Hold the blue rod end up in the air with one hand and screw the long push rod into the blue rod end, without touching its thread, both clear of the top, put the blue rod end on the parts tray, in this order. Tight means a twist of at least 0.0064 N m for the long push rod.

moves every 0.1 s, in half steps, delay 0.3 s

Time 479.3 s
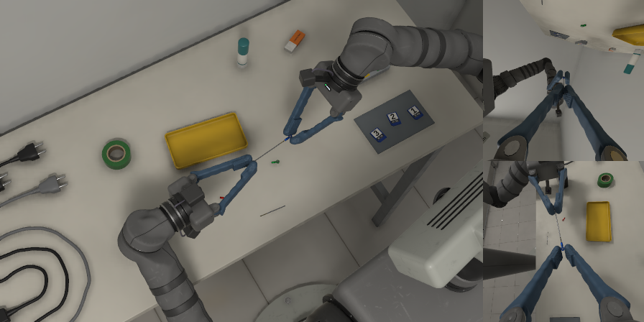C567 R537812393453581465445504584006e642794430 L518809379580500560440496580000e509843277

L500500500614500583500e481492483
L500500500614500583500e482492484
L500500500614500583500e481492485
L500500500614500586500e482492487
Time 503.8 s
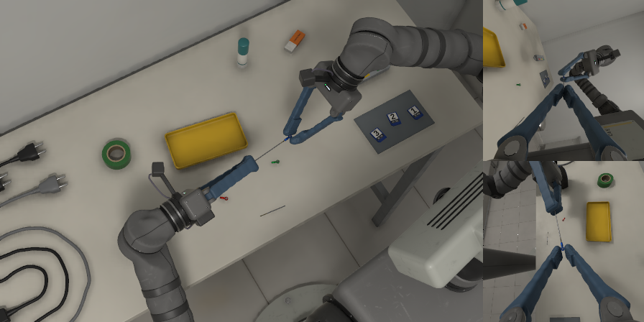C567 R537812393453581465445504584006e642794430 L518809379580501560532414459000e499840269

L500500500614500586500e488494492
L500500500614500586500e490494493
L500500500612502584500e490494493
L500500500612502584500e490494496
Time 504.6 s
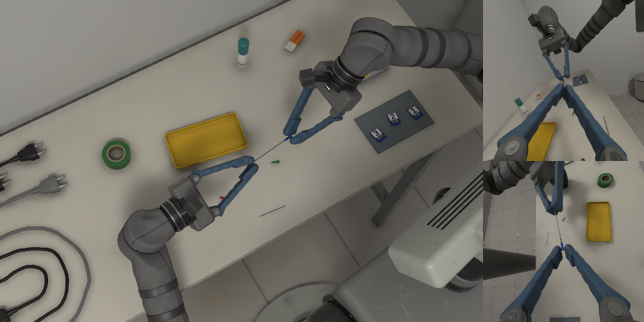C567 R537812393453581465445504584006e642794430 L518809379580501560548559435000e495838267

hold
L500500500503500503500
hold
hold
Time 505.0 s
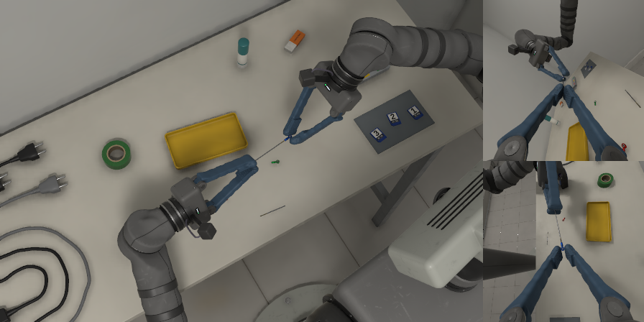C567 R537812393453581465445504584006e642794430 L518809379580501560524592468000e494837266

L500500500500500500510
L500500500500500500506
hold
hold
hold
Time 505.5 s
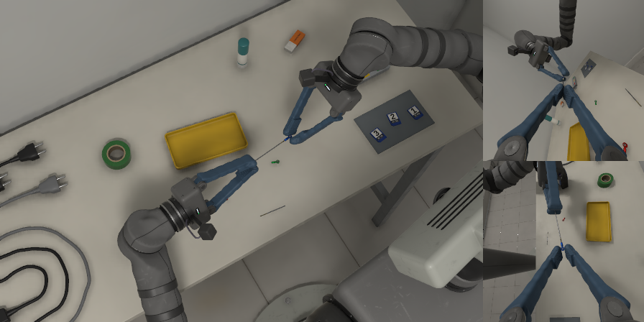C567 R537812393453581465445504584006e642794430 L518809379580501560523592468000e494837266

hold
L500500500479500484500
L500500500444500458500
L500500500411500434500e506504503
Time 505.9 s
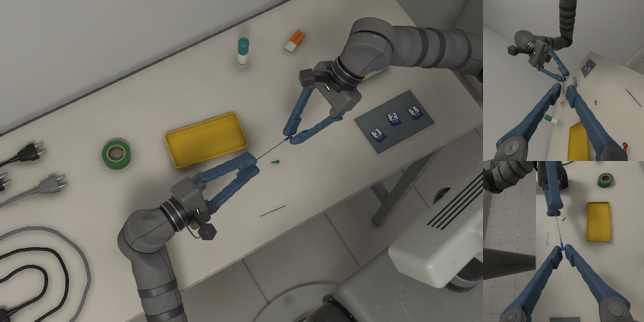C567 R537812393453581465445504584006e642794430 L518809379580501560523592468012e494837266

L500500500394500421500e509504505
L500500500389498417500e512506505
L500500500386498417500e512506505
L500500500385498416500e512506505
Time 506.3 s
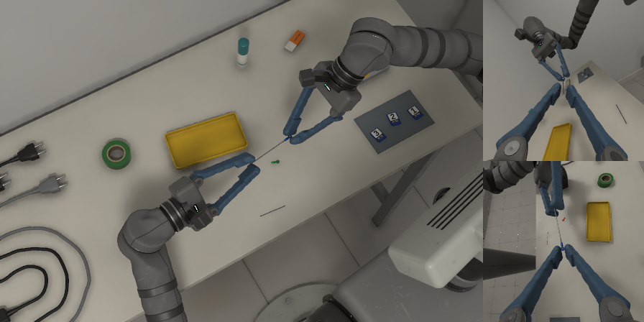C567 R537812393453581465445504584006e642794430 L518809379580501560543568441012e494837266

L500500500385500416500e510506507
L500500500386500414500e510506507
L500500500386500414500e512506508
L500500500386498414500e513506506
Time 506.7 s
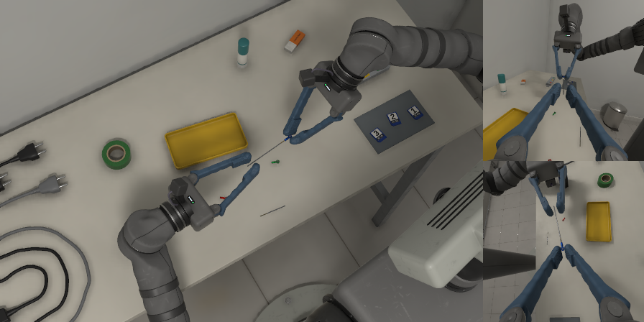C567 R537812393453581465445504584006e642794430 L518809379580501560560493420012e496838267

L500500500386498417500e515506508
L500500500386498417500e515506508
L500500500386500417500e515506511
L500500500386500414500e515506511
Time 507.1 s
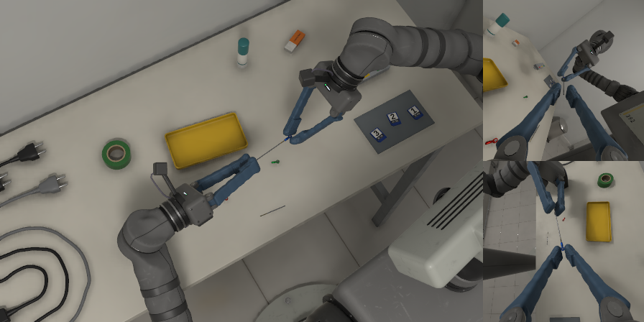C567 R537812393453581465445504584006e642794430 L518809379580500560542428445012e498839269

L500500500386500414500e516508512
L500500500385498416500e518508513
L500500500385500416500e518508513
L500500500386500417500e519508515
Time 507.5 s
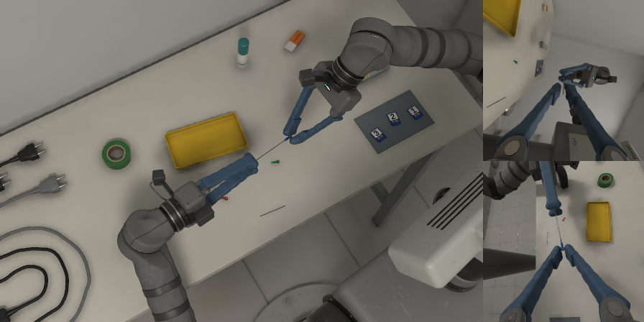C567 R537812393453581465445504584006e642794430 L518809379580500560490401513012e500840270

L500500500388500416500e519508515
L500500500386498417500e521508516
L500500500385500416500e522508517
L501500501385500416500e522508520
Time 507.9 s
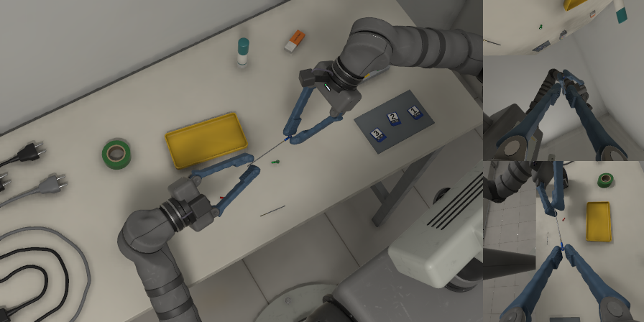C567 R537812393453581465445504584006e642794430 L518809379580501560450446568012e503842273

L500500500386500414500e524508521
L500500500386500414500e525508520
L500500500386500414500e527506521
L500500500386500417500e527506524
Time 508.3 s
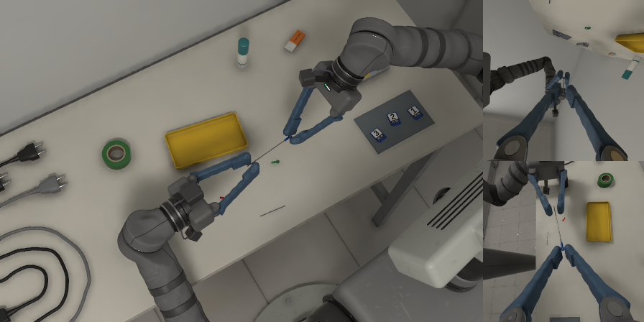C567 R537812393453581465445504584006e642794430 L518809379580501560441515579012e507843275

L500500500386500417500
L500500500406500432500
L501500501442500456500
L500500500473500482500
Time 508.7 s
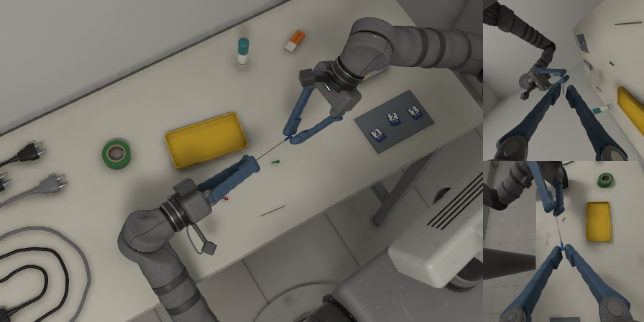C567 R537812393453581465445504584006e642794430 L518809379580500560472589537012e511844279

hold
L500500500499500499488
hold
hold
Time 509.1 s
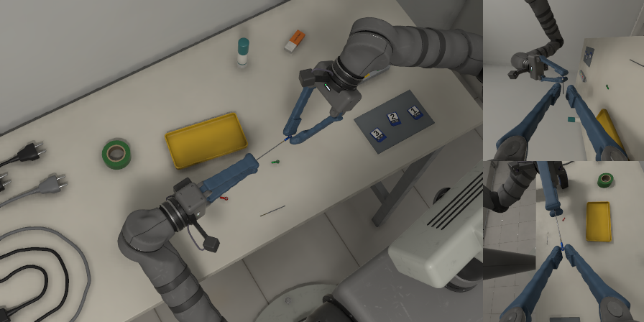C567 R537812393453581465445504584006e642794430 L518809379580501560496600505012e514845282

hold
hold
hold
L500500500521500516500
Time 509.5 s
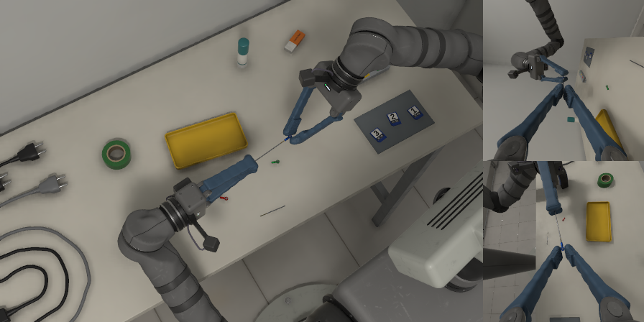C567 R537812393453581465445504584006e642794430 L518809379580500560497600504001e514845282

L500500500556500542500
L500500500589500566500e478496480
L500500500606500579500e476494479
L500500500611500583500e476494479
L500500500612500584500e472492477
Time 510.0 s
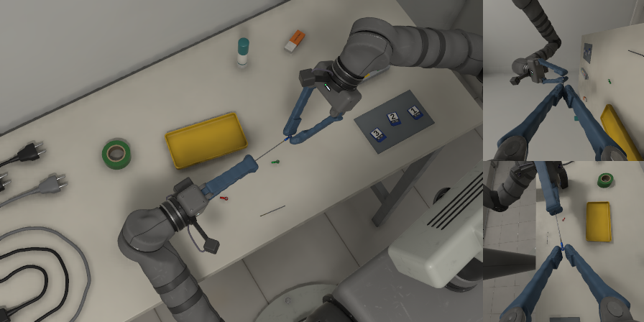C567 R537812393453581465445504584006e642794430 L518809379580501560488598515000e513844281

L500500500612502584500e473492479
L500500500614502586500e475492480
L500500500615502584500e476492481
L500500500615500584500e478492480
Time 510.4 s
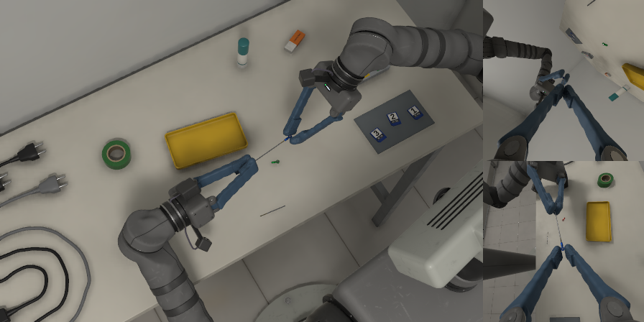C567 R537812393453581465445504584006e642794430 L518809379580501560447547571000e509843277

L500500500615500584500e479492481
L500500500614500586500e481492483
L499500499612500584500e481492485
L500500500612500584500e482492487
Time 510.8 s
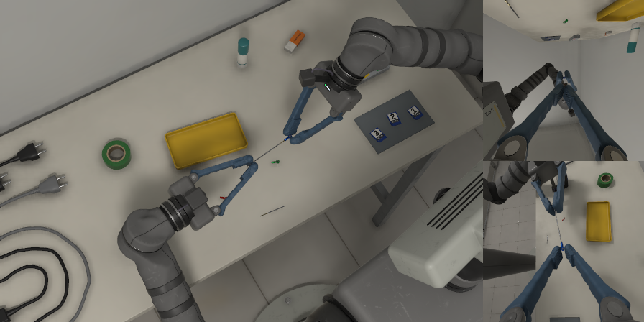C567 R537812393453581465445504584006e642794430 L518809379580500559442476578000e505842274

L500500500614500583500e482492487
L500500500615502584500e484492488
L500500500615502584500e485494489
L500500500615502584500e487494491
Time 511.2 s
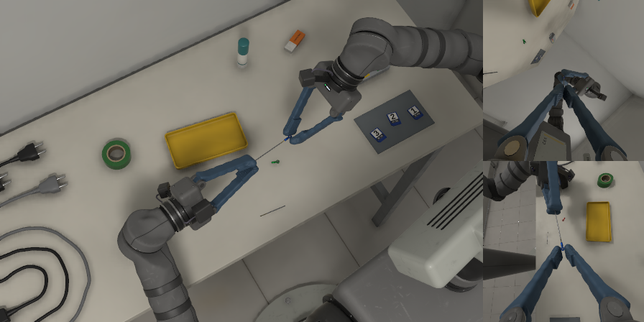C567 R537812393453581465445504584006e642794430 L518809379580501560478408531000e501841271

L500500500614500583500e487494491
L499500499614500583500e487494491
L500500500614500586500e487494491
L500500500614500586500e488494492
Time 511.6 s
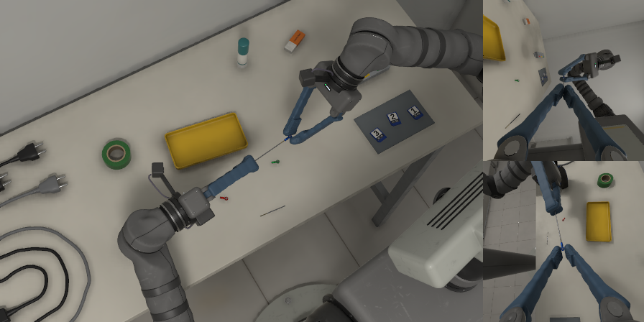C567 R537812393453581465445504584006e642794430 L518809379580501560520406474000e499840269

L500500500614500586500e487494494
L500500500612502584500e488494495
L499500499614502586500e488494495
L499500499615502584500e490494496
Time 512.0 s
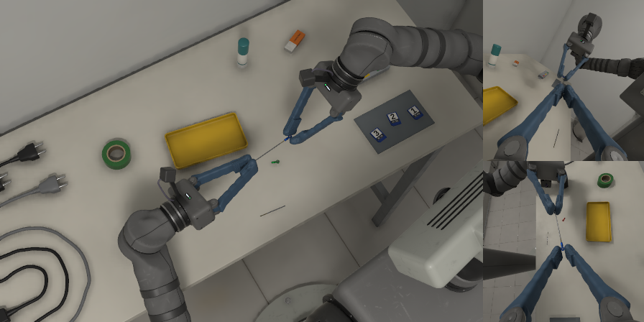C567 R537812393453581465445504584006e642794430 L518809379580501560558471424000e496838268

L500500500615502584500e491496495
L500500500614502583500e491496495
L500500500593500570500e493496496
L500500500558500544500
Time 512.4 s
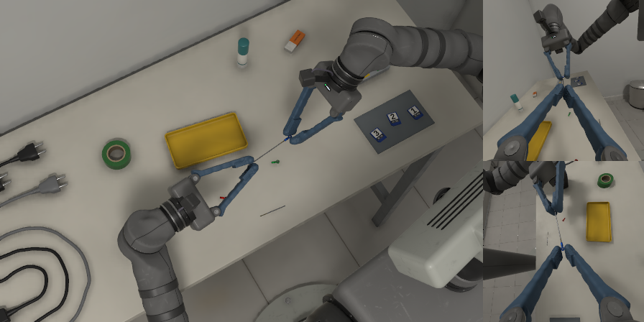C567 R537812393453581465445504584006e642794430 L518809379580501560554542427000e495838267

hold
hold
hold
hold
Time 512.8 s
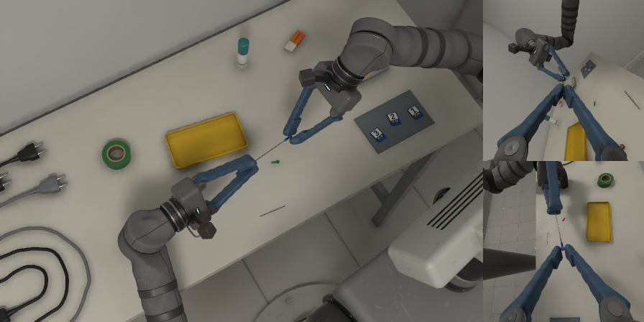C567 R537812393453581465445504584006e642794430 L518809379580501560525590465000e494837266

L499500499500500500510
L499500499500500500506
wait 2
L500500500
hold
L500500500481500485500
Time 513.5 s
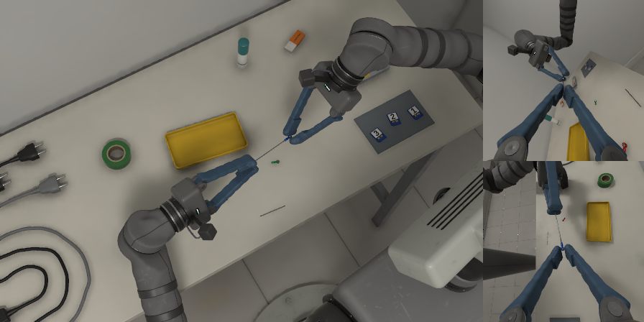C567 R537812393453581465445504584006e642794430 L518809379580501560523592468010e494837266

L500500500445500459500
L500500500411500434500e506504505
L500500500394500421500e510506507
L500500500388498416500e512506508
L500500500388498416500e510506507
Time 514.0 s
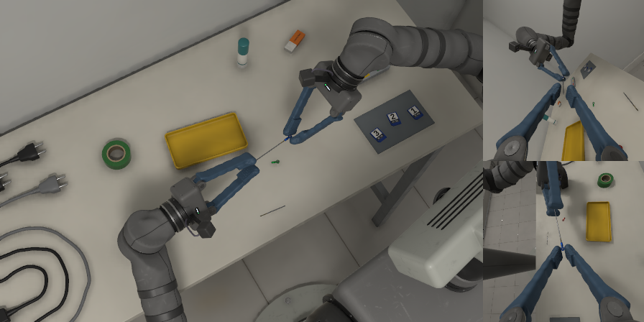C567 R537812393453581465445504584006e642794430 L518809379580501560527589463012e493837266

L500500500386498414500e510506507
L500500500388500416500e510506507
L500500500386500414500e510506507
L500500500385500416500e512506508
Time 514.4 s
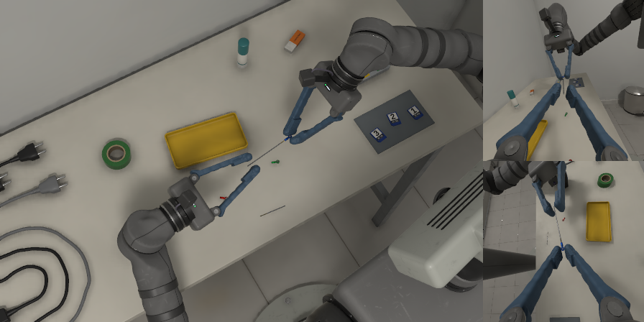C567 R537812393453581465445504584006e642794430 L518809379580501560556533424012e495838267

L500500500385500416500e512506508
L500500500386498417500e512506508
L500500500386498417500e513506509
L501500501385498416500e515506511
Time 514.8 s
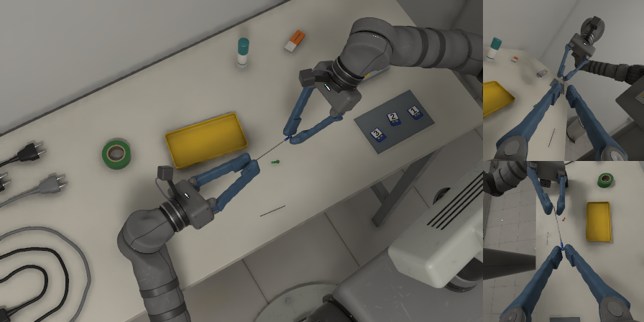C567 R537812393453581465445504584006e642794430 L518809379580500560550444434012e497839268

L501500501386500414500e515508511
L500500500386500414500e515506511
L500500500388500416500e516508512
L500500500386500417500e518508513
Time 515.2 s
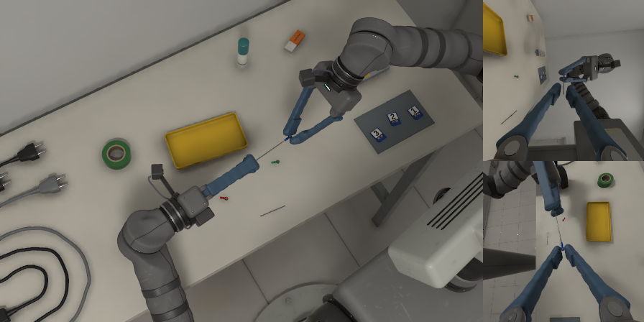C567 R537812393453581465445504584006e642794430 L518809379580501560510401489012e499840270

L500500500385500416500e519508515
L500500500385498416500e519508515
L500500500385498416500e521508516
L500500500386500417500e521508516
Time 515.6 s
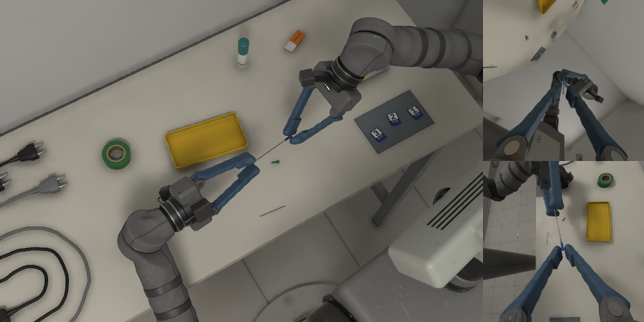C567 R537812393453581465445504584006e642794430 L518809379580500560462422551012e502841272

L500498500388500416500e521508519
L500500500386500414500e522508520
L500500500386500414500e524508521
L500500500385500416500e525506523
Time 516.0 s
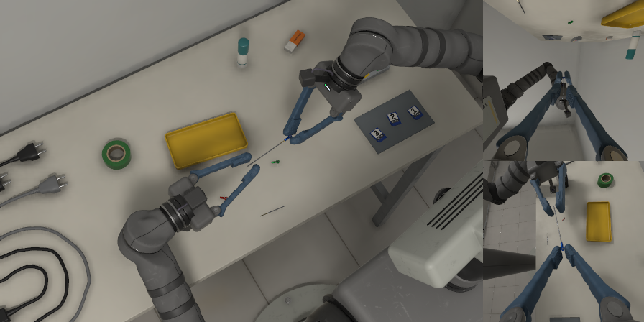C567 R537812393453581465445504584006e642794430 L518809379580501560440495580012e506842274

L501500501386500417500e527506524
L500498500386500417500e527506524
L501500501407500430500
L500500500442500456500
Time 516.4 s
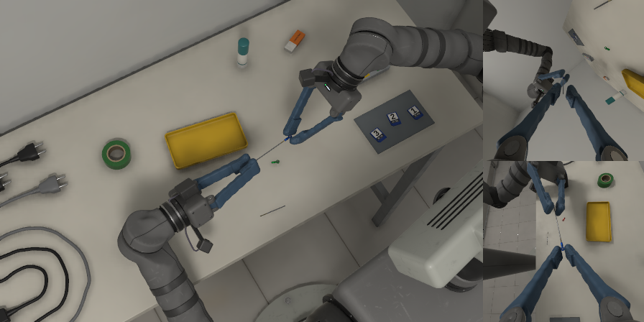C567 R537812393453581465445504584006e642794430 L518809379580500560457570557012e510844278

L500500500473500482500
hold
L500500500499500499488
hold
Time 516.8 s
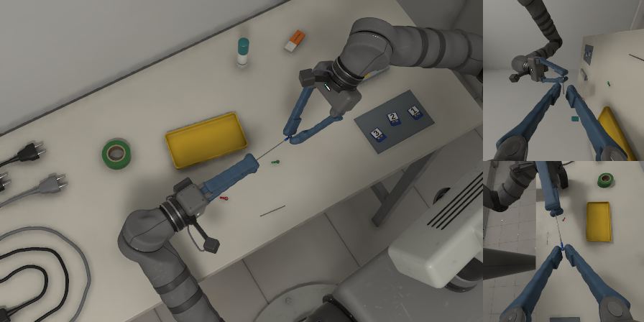C567 R537812393453581465445504584006e642794430 L518809379580500560494600507012e513844281

hold
hold
L500500500521500516500
L500500500556500542500
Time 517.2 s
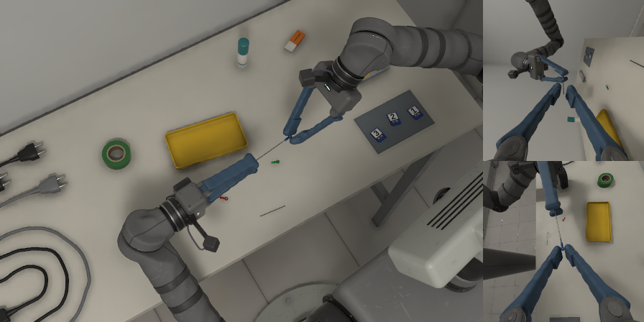C567 R537812393453581465445504584006e642794430 L518809379580501560496600504005e514844281

L500500500589500566500e478496480
L500500500606500579500e475494477
L500500500611500583500e476494479
L500500500612502584500e473492479
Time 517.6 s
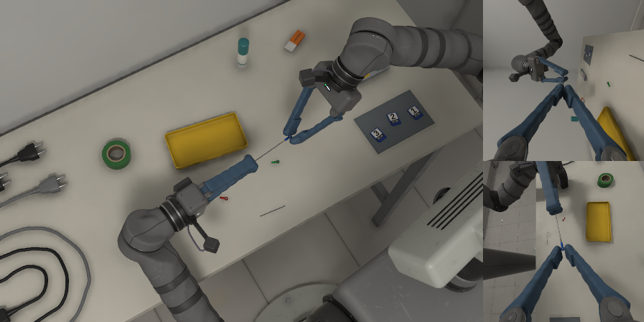C567 R537812393453581465445504584006e642794430 L518809379580501560488598515000e513844280

L500500500612502584500e473492479
L500500500614502586500e475492480
L500500500615500584500e478492480
L500500500615500584500e479492481
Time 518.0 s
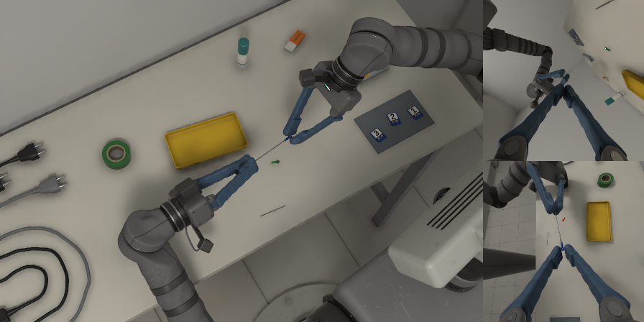C567 R537812393453581465445504584006e642794430 L518809379580501560450556566000e508843277

L500500500614500583500e479492481
L500500500612500584500e481492485
L500500500614500586500e481492485
L500500500614500586500e482492487
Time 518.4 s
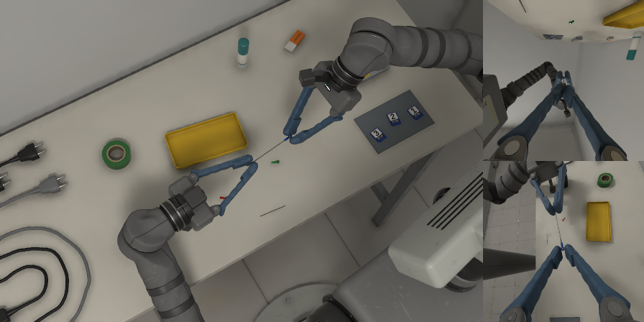C567 R537812393453581465445504584006e642794430 L518809379580501560441486580000e504842273

L500500500615500584500e484492488
L500500500614502583500e485494489
L500500500614502583500e485494489
L500500500614502586500e487494491
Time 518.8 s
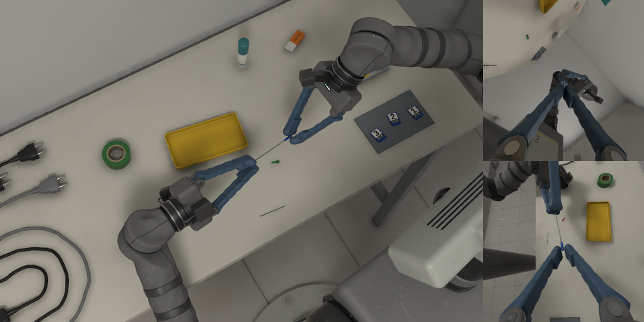C567 R537812393453581465445504584006e642794430 L518809379580501560472412539000e501841271

L500500500614500586500e487494491
L500500500615500584500e488494492
L500500500614502583500e488494492
L500500500614502583500e488494492
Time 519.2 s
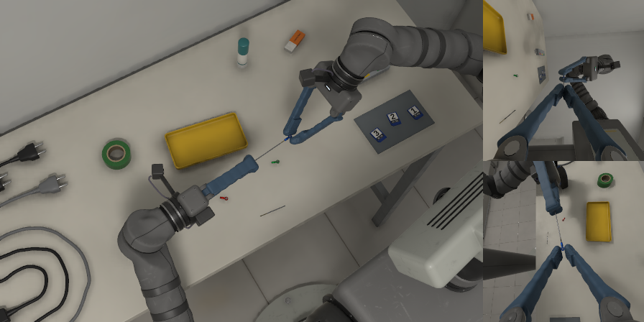C567 R537812393453581465445504584006e642794430 L518809379580501560520405474000e498839269

L500500500614500586500e490494493
L500500500614500586500e490494493
L499500499614500586500e491496495
L500500500615502584500e491494495
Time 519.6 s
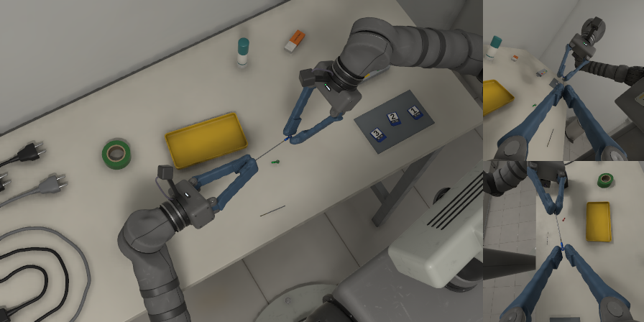C567 R537812393453581465445504584006e642794430 L518809379580501560555460426000e496838268

L500500500615502584500e491496495
L500502500612502584500e490494496
L500500500593500570500e493496496
L500500500558500544500e496498499
